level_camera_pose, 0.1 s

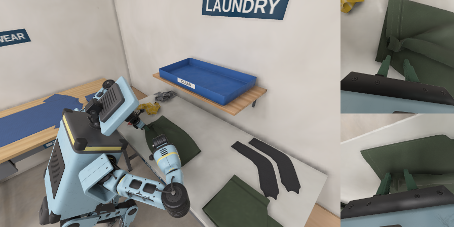R -41 832 642, 21 96 16, -61 0 80, 35. L -227 831 953, 42 85 32, 60 0 -80, 35. Base. Camera 860, -3 59 80, 100 6 0
R490708411521596516439500580035 L443708488542585532560500420035 B500500500

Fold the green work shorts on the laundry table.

R490708411521596516441499581035 L443707488542585531558501419035
